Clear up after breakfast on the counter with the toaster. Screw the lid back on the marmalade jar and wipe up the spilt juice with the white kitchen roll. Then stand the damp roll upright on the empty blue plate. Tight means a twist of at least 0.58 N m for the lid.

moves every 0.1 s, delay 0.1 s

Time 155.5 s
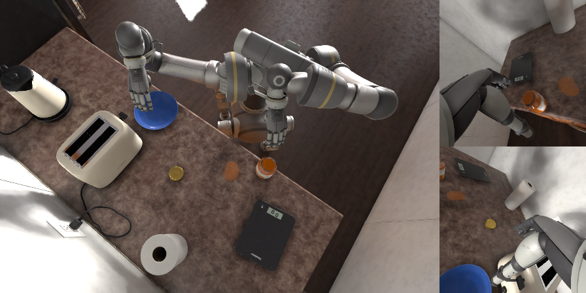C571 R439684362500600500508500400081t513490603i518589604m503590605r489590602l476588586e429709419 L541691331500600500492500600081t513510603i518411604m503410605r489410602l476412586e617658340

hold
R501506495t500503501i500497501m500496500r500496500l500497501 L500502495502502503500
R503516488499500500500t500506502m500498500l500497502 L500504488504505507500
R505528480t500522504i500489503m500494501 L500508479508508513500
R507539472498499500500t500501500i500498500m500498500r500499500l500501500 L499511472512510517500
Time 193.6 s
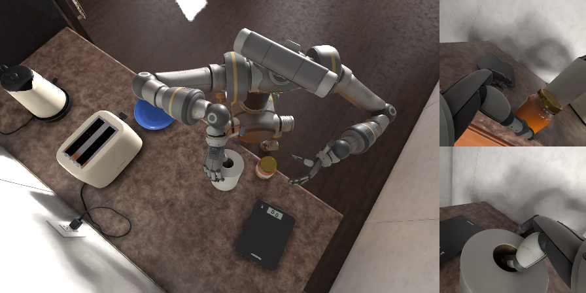C571 R503698297524592469463479409024t512519604i517555605m503556605r489552602l477553592e434684372 L570732309404523516515498599081t513511603i518411604m503410605r489410602l477415587e678738372

R520501528
R518506523
R510508512
R502508500
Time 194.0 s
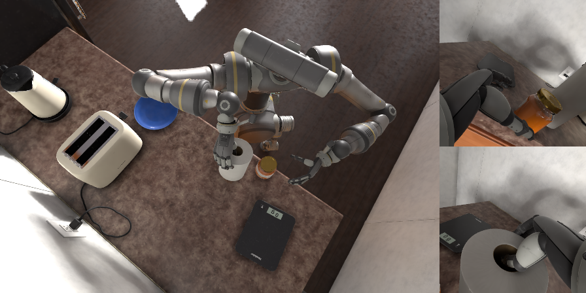C571 R511699307524592469463479410024t512519604i517555605m503556605r489552602l477553592e436680372 L570732309404523516515498599081t513511603i518411604m503410605r489410602l477415587e678738372

R495505488
R492502479
R490500475
R490500474
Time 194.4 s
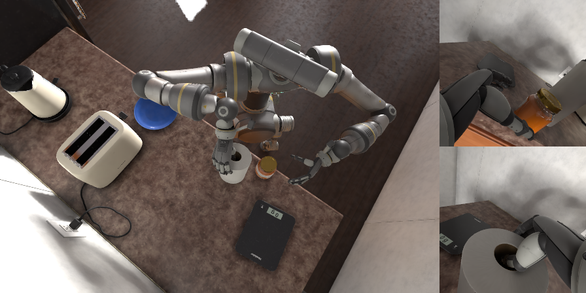C571 R509701302524592469463480409024t512519604i517555605m503556605r489552602l477553592e436681371 L570732309404523516515498599081t513511603i518411604m503410605r489410602l477415587e678738372

R490500475
R491500478
R495500487
R498500495
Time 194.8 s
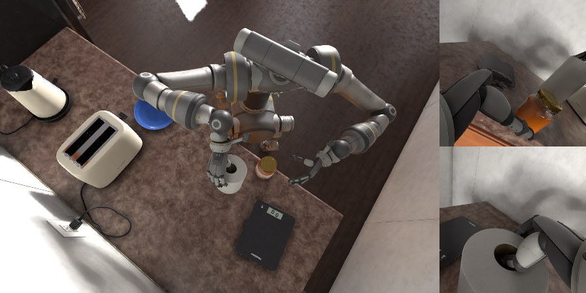C571 R505701292524592470463480409024t512519604i517555605m503556605r489552602l477553592e437681369 L570732309404523516515498599081t513511603i518411604m503410605r489410602l477415587e678738372

hold
hold
hold
Re501496502
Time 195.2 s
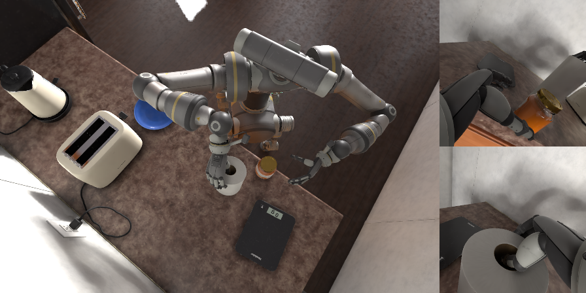C571 R504701291524592469463479409024t512519604i517555605m503556605r489552602l477553592e437681369 L570732309404523516515498599081t513511603i518411604m503410605r489410602l477415587e678738372

Re501491506
Re503485509
Re504482510
Rt503528490i500485494m501492497r500499500e505481511
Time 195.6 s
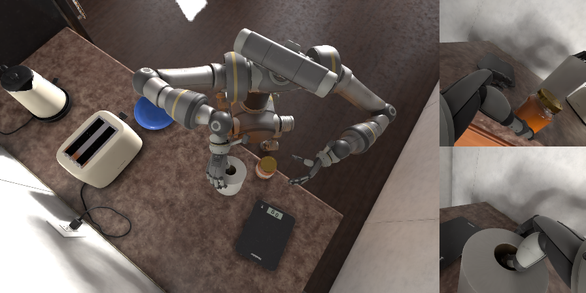C571 R505701291524592469463479409024t512520604i517555605m503556605r489552602l477553592e437678371 L570732309404523516515498599081t513511603i518411604m503410605r489410602l477415587e678738372

Re507479512
R501500500e508478512
R501500500e510476513
Re512475513
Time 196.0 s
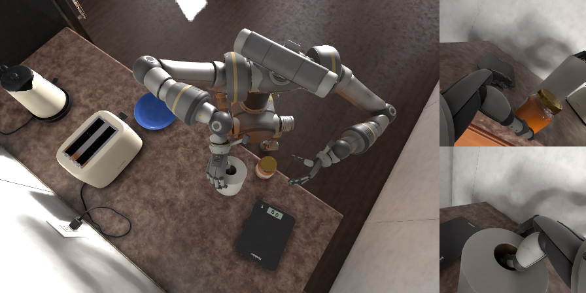C571 R505701291524592469463480409024t513520604i518555605m503556605r489552602l477553592e440669376 L570732309404523516515498599081t513511603i518411604m503410605r489410602l477415587e678738372

Re514473514
R499499501500502500500e516474514
R495492505500507500500e513480513
R490486511500512500500e507488515
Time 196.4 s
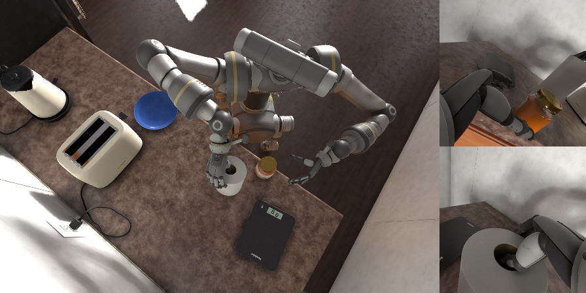C571 R504700292523592469461480410023t513520604i518555605m503556605r489552602l477553592e446657382 L570732309404523516515497599081t513511603i518411604m503410605r489410602l477415587e678738372

R479483523499516500500e498496525
R469484534500517500500
R464487540500516500500
R462491541500514501500
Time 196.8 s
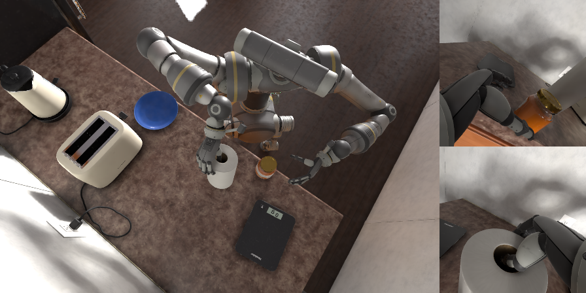C571 R494694303516592464441479422023t512519604i518555605m504556605r489552602l477553592e446656392 L570732309404523516515498599081t513511603i518411604m503410605r489410602l477415587e678738372

R461494540501512501500
R462495540501510500500e482536537
R465496537501509500500e487534535
R471497531501507500500e493527531
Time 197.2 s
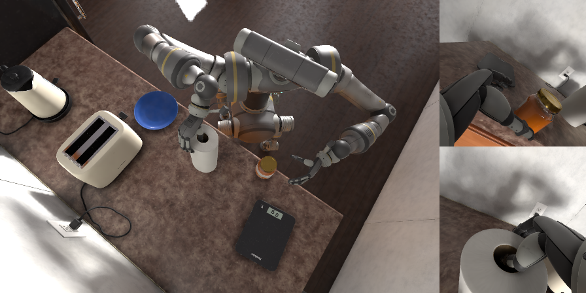C571 R477691320510592461429479433023t512519604i518555605m504556605r489552602l477553592e437669409 L570732309404523516516498599081t513511603i518411604m503410605r489410602l477415587e678738372

R482499519501504501500
R489499511500502501500
R492499508
R493499508501502500500i499485495r501497500
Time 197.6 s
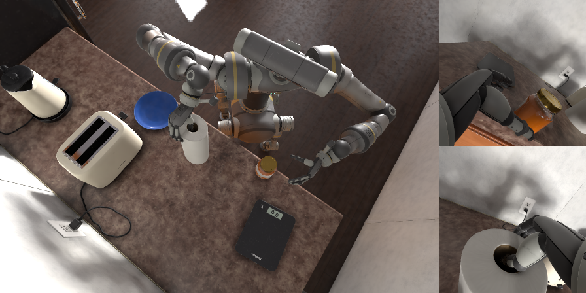C571 R470691328507592461425479437023t512519604i518555605m504556605r489552602l477553592e435677419 L570732309404523516515498599081t513511603i518411604m503410605r489410602l477415587e678738372

R492499509
R491499509500502500500
R489499511500502500500
R486499515500502500500
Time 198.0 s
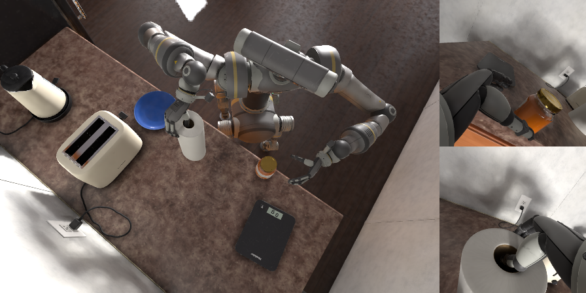C571 R466691331506592461423479439023t512519604i517555605m503556605r490552603l477553592e436680424 L570732309404523516515498599081t513511603i518411604m503410605r489410602l477415587e678738372

R477498524500503500500
R468498533500505500500
R463498538500505500500
R462498540501504500500e511538534
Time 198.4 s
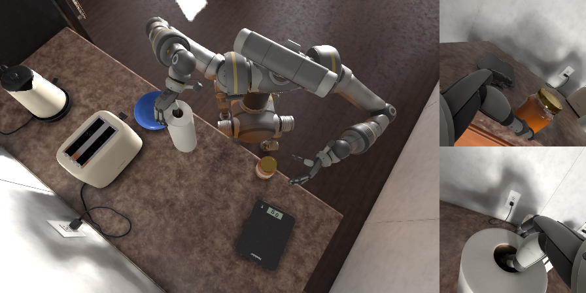C571 R455690343504592460420479443023t513519604i517555605m503556605r490552603l477553592e439687437 L570732309404523516515498599081t513511603i518411604m503410605r489410602l477415587e678738372

R461499540501504500500e503549519
R460500540500503500500e503549513
R460500540500502500500e506543510
R461500540501502500500e509533511
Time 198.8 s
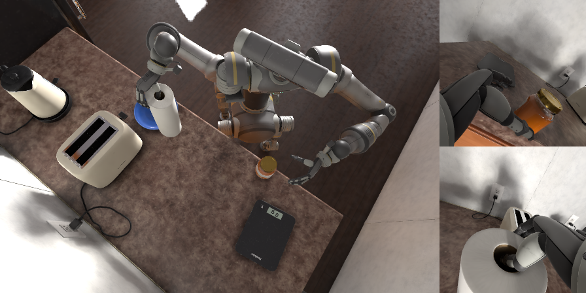C571 R438690360502592460418479447023t513519604i517555605m503556605r490552603l477553592e443706448 L570732309404523516515498599081t513511603i518411604m503410605r489410602l477415587e678738372

R463501537e506530505
R467503533e504529502
R476508525500500501500
R485512516
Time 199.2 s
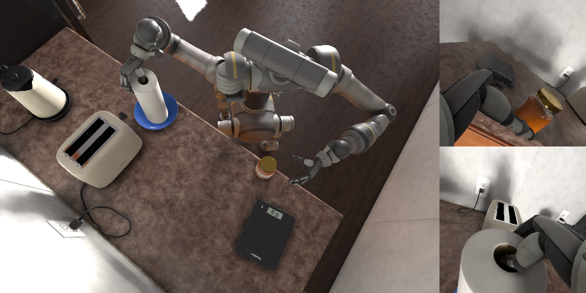C571 R422691376502592460417479448023t513519604i517555605m503556605r490552603l477553592e446720450 L570732309404523516515498599081t513511603i518411604m503410605r489410602l477415587e678738372

R493513507
R498514501
R500512500
R501509500
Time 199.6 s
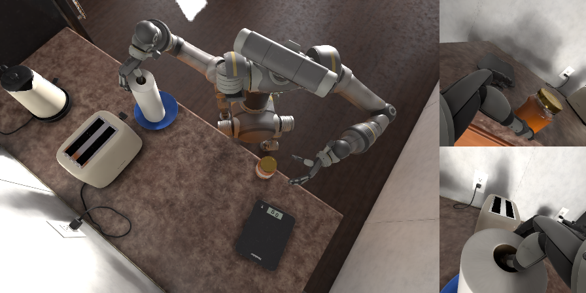C571 R420698378501592461417479448023t513519604i517555605m503556605r490552603l477553592e449726453 L570732309404523516515498599081t513511603i518411604m503410605r489410602l477415587e678738372

hold
R500502500
hold
hold
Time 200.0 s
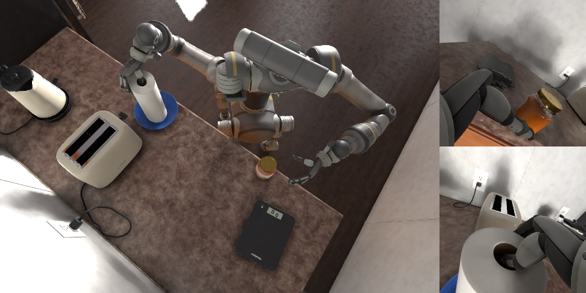C571 R420699378501592461417479448023t513520604i517555605m503556605r490551603l477553592e450728453 L570732309404523516515498599081t513511603i518411604m503410605r489410602l477415587e678738372

R500500500
hold
hold
hold
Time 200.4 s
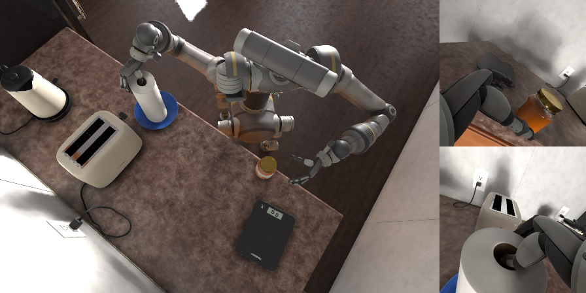C571 R420699378501592461417479448023t513520604i517555605m503556605r490551603l477553592e450728453 L570732309404523516515498599081t513511603i518411604m503410605r489410602l477415587e678738372

R500500500500500500500
hold
hold
hold
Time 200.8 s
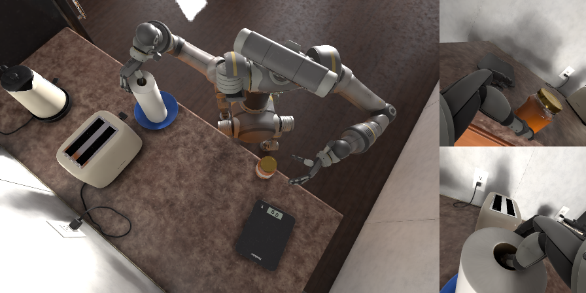C571 R420699378501592461417479448023t513520604i517555605m503556605r490551602l477553592e450728453 L570732309404523516515498599081t513511603i518411604m503410605r489410602l477415587e678738372

Rt500524492i500487496m500493498r500498499e498504497
R500501500499499499500t500510498i500494499m500497499r500499500
Rt500499500i500501500m500501500r500501500e498505496
Rl500501500
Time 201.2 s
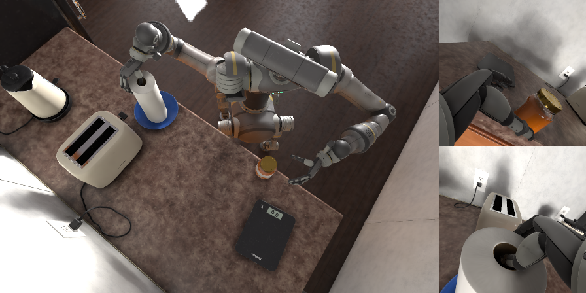C571 R420699378502592460417479448025t514519604i517556605m503556605r490551603l477553592e450729452 L570732309404523516515498599081t513511603i518411604m503410605r489410602l477415587e678738372

Ri500501500m500501500r500501500l500502500
R499499500t500500499m500501500r500502500
R499493500t500499500i500502500m500502500r500503500l500503500
R500486500t500496500i500506500m500506500r500507500l500507500
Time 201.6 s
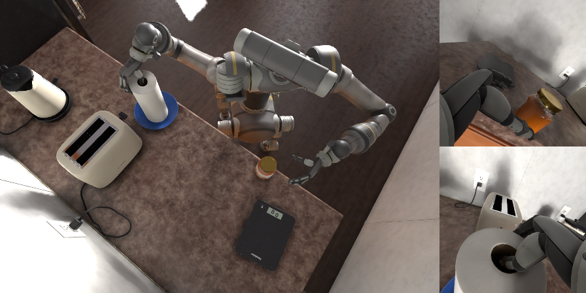C571 R420699378502592460417479448030t514516604i517558605m503558605r490553603l477555592e449729452 L570732309404523516515498599081t513511603i518411604m503410605r489410602l477415587e678738372

R501477500t499493500i500511500m500509500r500513500l500513500
R500469500t499492500i501512500m500511500l500514500e487476491
R500460500t499491500i501512500m500511500r500515500l500514499e484469487
R500457500i501507500
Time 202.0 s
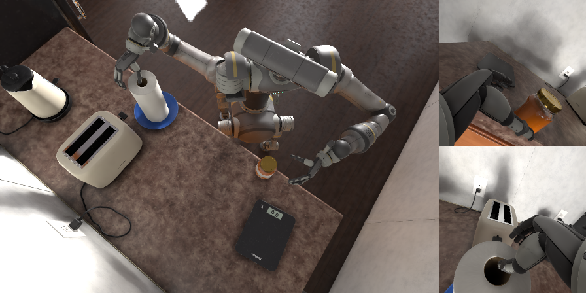C571 R420687379502592460417479448048t513509604i517570605m503568605r490566603l477569592e446722450 L570732309404523516515498599081t513511603i518411604m503410605r489410602l477415587e678738372

R500467500t500496500i500503500
R500482500r500503499
R500493499l500501500
hold
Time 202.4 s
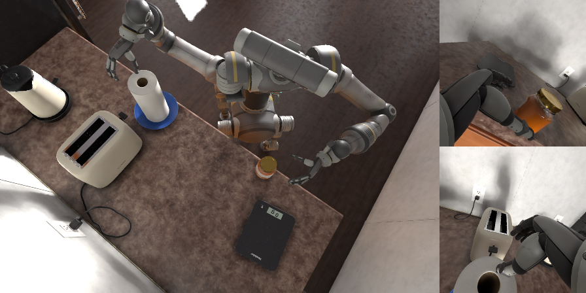C571 R420675378502592460417479448058t513504604i518575605m503574605r489575602l477576591e441710446 L570732309404523516515498599081t513511603i518411604m503410605r489410602l477415587e678738372

hold
hold
hold
hold
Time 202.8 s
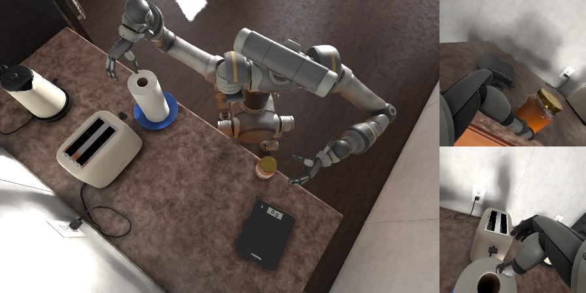C571 R420675378502592460417479448058t513504604i517575605m503574605r489575602l477576591e441710445 L570732309404523516515498599081t513511603i518411604m503410605r489410602l477415587e678738372

hold
hold
hold
hold
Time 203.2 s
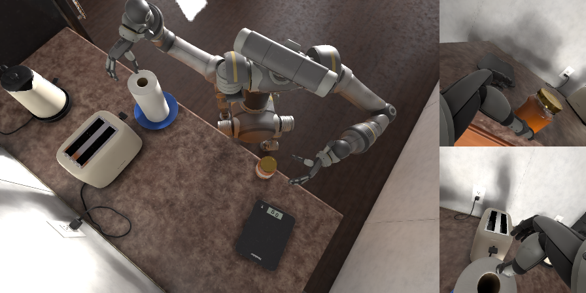C571 R420675378502592460417479448058t513504604i517575605m503574605r489575602l477576591e441710446 L570732309404523516515498599081t513511603i518411604m503410605r489410602l477415587e678738372

hold
hold
hold
hold
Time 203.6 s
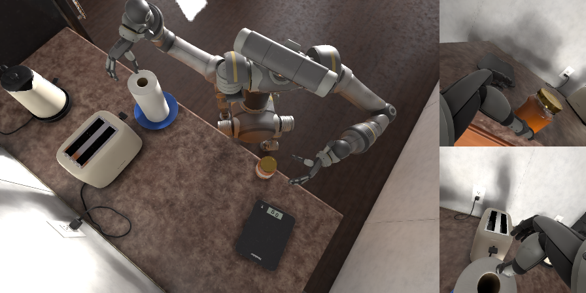C571 R420675378502592460417479448058t513504604i517575605m503574605r489575602l477576591e441710446 L570732309404523516515498599081t513511603i518411604m503410605r489410602l477415587e678738372

hold
hold
hold
hold
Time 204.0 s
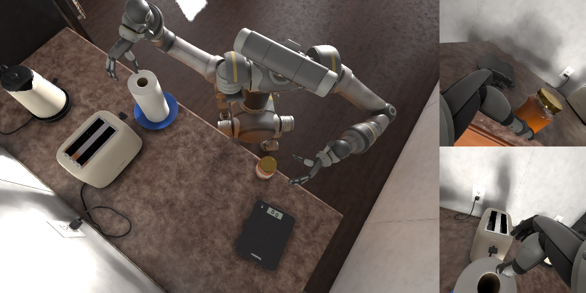C571 R420675378502592460417479448058t513504604i517575605m503574605r489575602l477576591e441710446 L570732309404523516515498599081t513511603i518411604m503410605r489410602l477415587e678738372

done
